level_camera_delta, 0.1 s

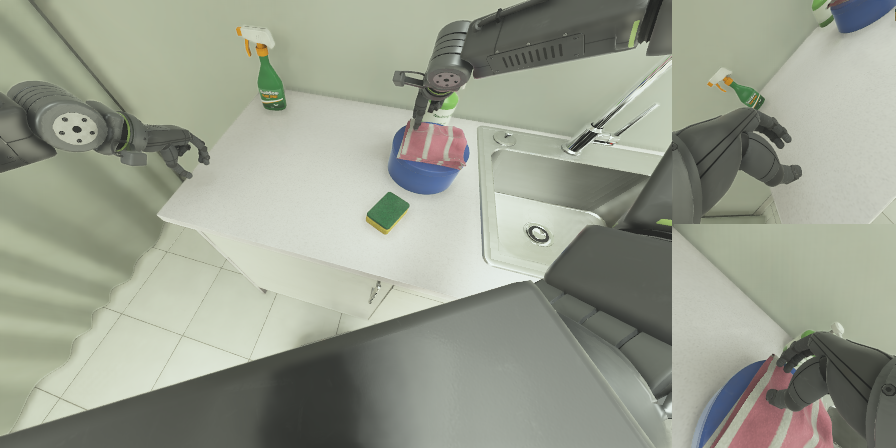R 203 351 514, 0 100 0, 27 0 96, 32, tips 13 17 104, 20 61 106, 5 61 105, -8 34 56, -18 33 50. L -301 355 359, 2 100 3, -44 4 -90, 32, tips 13 -17 105, 20 -61 106, 5 -62 105, -8 -34 56, -18 -33 50. Camera 1389, 0 86 52, 100 0 0

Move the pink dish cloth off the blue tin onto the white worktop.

R500502499t500499500i500500500m500500500r500500501l501500500 L500500500500500500501t500500500i500500500m500500500r500500501l500500500
